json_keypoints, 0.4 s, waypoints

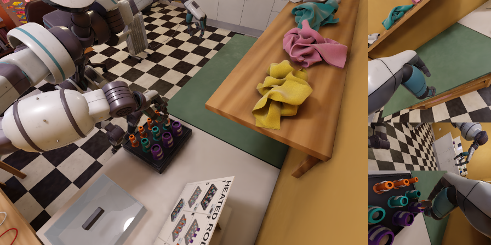R 636 -113 168, 47 22 -86, -45 89 -1, 12, tips 21 34 153, 23 78 155, 9 55 79. L 491 447 240, -1 1 -100, -100 1 1, 22, tips 21 -28 153, 22 -87 155, 9 -55 93. Base. Camera 960 -480 722, -33 53 -78, 87 50 -3
{"right": {"points": [580.4, -139.7, 270.5, 643.5, -127.2, 167.9, 629.2, -98.9, 167.6], "thumb": [21.5, 34.3, 153.1], "index": [23.4, 77.7, 154.6], "middle": [9.1, 55.0, 79.1]}, "left": {"points": [491.8, 446.1, 359.7, 470.2, 446.9, 239.8, 512.1, 446.7, 239.6], "thumb": [21.1, -28.5, 152.8], "index": [22.4, -87.1, 154.8], "middle": [8.9, -54.6, 92.6]}, "base": [0.0, 0.0, 0.000]}

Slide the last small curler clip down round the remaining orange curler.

{"right": {"points": [525.6, -125.0, 268.8, 569.3, -81.7, 165.3, 553.0, -70.0, 165.2], "thumb": [22.3, 45.3, 150.0], "index": [24.7, 66.8, 151.6], "middle": [9.2, 55.0, 79.0]}, "left": {"points": [491.9, 446.1, 359.6, 470.3, 447.0, 239.8, 512.3, 446.8, 239.5], "thumb": [21.2, -28.3, 152.8], "index": [22.3, -86.9, 154.8], "middle": [8.8, -54.7, 92.8]}, "base": [0.0, -0.1, 0.000]}
